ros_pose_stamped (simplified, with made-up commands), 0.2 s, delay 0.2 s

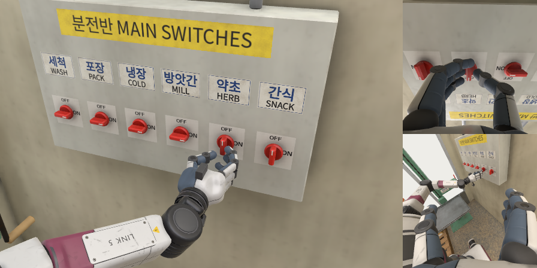R 334 -67 1440, 41 87 -29, 85 -48 -24, 126, tips 0 -75 145, 23 74 147, 0 74 147, -23 74 147. L 683 434 1216, 100 0 0, 0 100 6, 14, tips 0 15 144, 23 -1 141, 0 -17 146, -23 -17 146. Camera 66 250 1656, 81 29 -51, 34 -94 0
right_pose: {position: {x: 0.3340, y: -0.0674, z: 1.4396}, orientation: {x: -0.727, y: -0.343, z: -0.459, w: 0.378}}
right_gripper: {position: 0.1261}
right_thumb: {thumb_x: 0.0000, thumb_y: -0.0753, thumb_z: 0.1451}
right_index: {index_x: 0.0230, index_y: 0.0736, index_z: 0.1467}
right_middle: {middle_x: 0.0000, middle_y: 0.0736, middle_z: 0.1467}
right_ring: {ring_x: -0.0230, ring_y: 0.0736, ring_z: 0.1467}
left_pose: {position: {x: 0.6833, y: 0.4339, z: 1.2160}, orientation: {x: 0.024, y: 0.707, z: 0.020, w: 0.707}}
left_gripper: {position: 0.0142}
left_thumb: {thumb_x: 0.0000, thumb_y: 0.0154, thumb_z: 0.1439}
left_index: {index_x: 0.0230, index_y: -0.0012, index_z: 0.1407}
left_middle: {middle_x: 0.0000, middle_y: -0.0165, middle_z: 0.1462}
left_ring: {ring_x: -0.0230, ring_y: -0.0172, ring_z: 0.1463}

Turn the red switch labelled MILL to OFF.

right_pose: {position: {x: 0.3343, y: -0.0674, z: 1.4396}, orientation: {x: -0.727, y: -0.343, z: -0.459, w: 0.378}}
left_pose: {position: {x: 0.6750, y: 0.4856, z: 1.2215}, orientation: {x: 0.245, y: 0.663, z: 0.242, w: 0.664}}
left_gripper: {position: 0.0216}
left_thumb: {thumb_x: 0.0000, thumb_y: 0.0204, thumb_z: 0.1443}
left_index: {index_x: 0.0230, index_y: -0.0189, index_z: 0.1461}
left_middle: {middle_x: 0.0000, middle_y: -0.0189, middle_z: 0.1462}
left_ring: {ring_x: -0.0230, ring_y: -0.0192, ring_z: 0.1463}
